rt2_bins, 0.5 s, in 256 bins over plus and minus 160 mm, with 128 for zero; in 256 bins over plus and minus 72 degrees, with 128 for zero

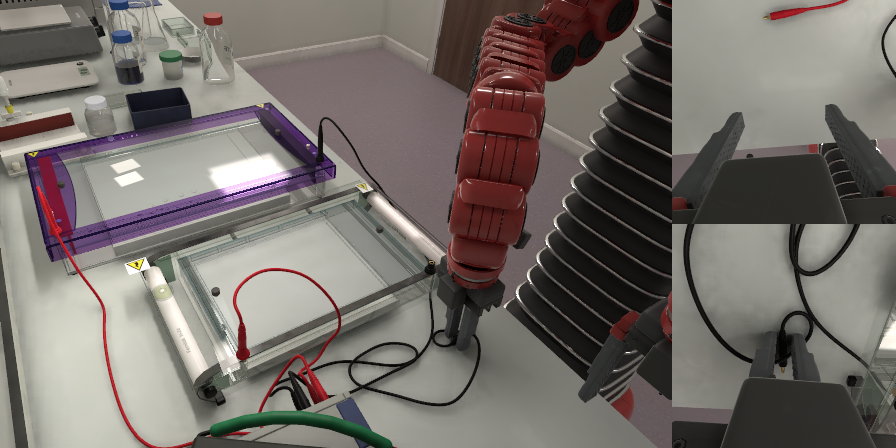R 600 119 15, -8 0 -100, -3 -100 0, 15. L 621 350 148, 0 0 -100, 0 -100 0, 80. Camera 1010 407 589, -43 -65 -63, -86 52 5

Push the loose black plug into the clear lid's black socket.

0 128 128 129 128 129 128 255 128 128 128 128 128 128 0
